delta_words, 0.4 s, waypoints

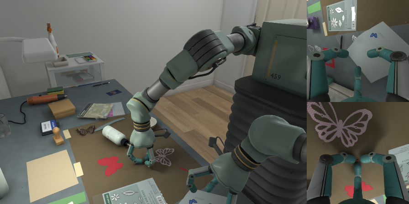R -36 573 624, 4 99 -9, -43 -7 -90, 14, tips 0 -15 132, 13 7 133, -13 8 133. L 127 475 390, -50 86 7, 55 25 80, 49, tips 0 32 133, 28 -16 133, -28 -16 133. Camera 1325, 0 45 89, 100 1 0

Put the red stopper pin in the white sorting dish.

R left 2 down 3 open 1t500500500i500500500m500500500 L tipaway 0 open 1t500500500i500500500m499500500
